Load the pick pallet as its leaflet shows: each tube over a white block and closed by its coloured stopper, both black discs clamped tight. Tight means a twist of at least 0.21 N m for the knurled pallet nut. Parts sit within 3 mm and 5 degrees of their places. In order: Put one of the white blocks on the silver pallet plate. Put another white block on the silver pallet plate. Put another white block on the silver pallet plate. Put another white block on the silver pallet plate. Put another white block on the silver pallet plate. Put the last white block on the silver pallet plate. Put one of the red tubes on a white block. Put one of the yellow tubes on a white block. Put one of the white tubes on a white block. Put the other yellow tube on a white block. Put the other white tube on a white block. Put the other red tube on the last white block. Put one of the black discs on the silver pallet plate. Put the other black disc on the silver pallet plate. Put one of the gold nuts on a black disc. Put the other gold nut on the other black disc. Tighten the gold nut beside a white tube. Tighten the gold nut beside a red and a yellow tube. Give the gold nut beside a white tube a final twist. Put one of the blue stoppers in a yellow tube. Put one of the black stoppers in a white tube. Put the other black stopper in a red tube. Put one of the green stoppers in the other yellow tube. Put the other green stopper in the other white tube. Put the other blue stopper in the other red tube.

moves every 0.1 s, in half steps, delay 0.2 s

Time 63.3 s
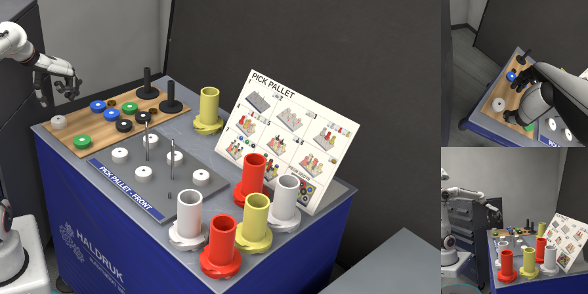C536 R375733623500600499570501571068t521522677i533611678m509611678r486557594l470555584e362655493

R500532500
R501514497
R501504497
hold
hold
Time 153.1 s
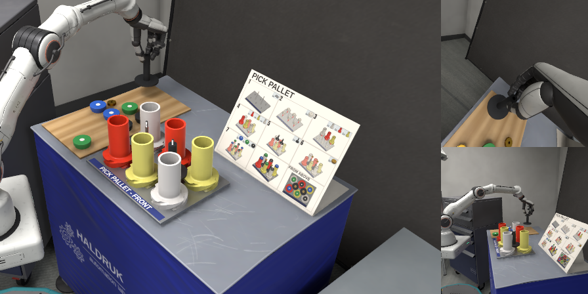C536 R444712685500600501561499579015t522546676i534583678m508582678r486559581l469559573e389650557

R508434418498502501500r500501499
R510448407498504501500
R512462400498504501500
R511472396498504501500
R512482395498504501500
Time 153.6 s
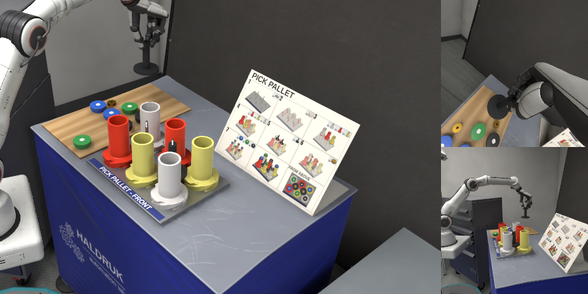C536 R446695667500600501563499578015t522547676i534583678m509582678r486561579l469559572e386636542

R512486393498504501500
R512488393498504501500
R512488393496504501500
R512488393496504501500
R511486396
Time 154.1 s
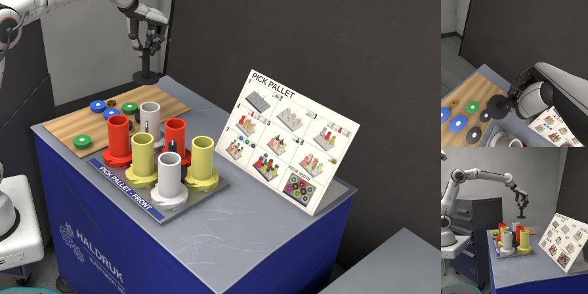C536 R450690636500600502566498575015t522547676i534583678m509582678r486561579l469559572e377620515

R512486393496504501500
R514486393
R512488395498504501500
R512488393498504501500
R512488395
